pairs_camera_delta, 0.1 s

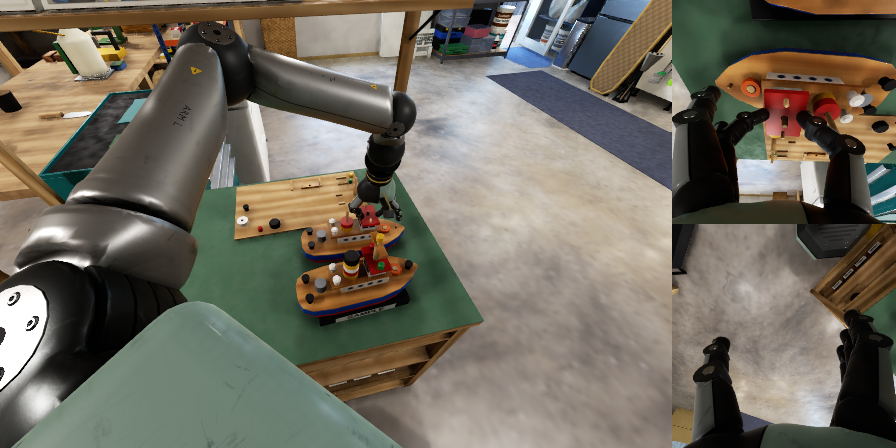R 509 235 234, 0 66 75, -84 -41 36, 126, tips 0 -75 145, 23 74 147, 0 74 147, -23 74 147. L 93 -28 724, -3 54 84, -98 13 -12, 31, tips 0 24 144, 23 -77 145, 0 -25 145, -23 -76 146. Base. Head 33 48. Camera 1511, 0 -66 -75

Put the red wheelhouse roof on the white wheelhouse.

R: position x=+0 y=+0 z=+0 index index_x=+0 index_y=+0 index_z=+0 middle middle_x=+0 middle_y=+0 middle_z=+0 ring ring_x=+0 ring_y=+0 ring_z=+0 | L: position x=+0 y=+1 z=+0 grip=-15 thumb thumb_x=+0 thumb_y=-9 thumb_z=-3 index index_x=+0 index_y=-3 index_z=-1 middle middle_x=+0 middle_y=+13 middle_z=-4 ring ring_x=+0 ring_y=-3 ring_z=-1 | base forward=+0 left=+0 turn_left=+0.0
